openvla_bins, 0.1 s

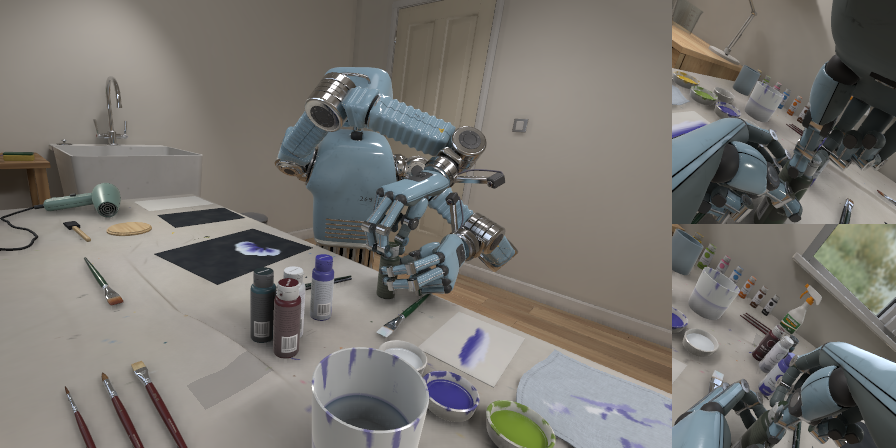R 100 41 605, -14 96 23, -81 2 -58, 19, tips 16 72 127, 26 107 127, 7 108 127, -9 63 69, -20 61 61. L 99 83 620, -94 21 26, 20 -25 95, 27, tips 17 -69 127, 26 -113 127, 7 -113 127, -10 -64 57, -22 -63 51. Camera 293, 7 -96 -27

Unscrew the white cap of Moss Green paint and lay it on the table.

128 128 127 130 107 122 6 128 128 128 128 128 128 128 128 128 128 128 126 128 128 127 129 128 128 128 128 128 29 128 128 128 128 128 128 128 128 128 128 128 128 128 128 128
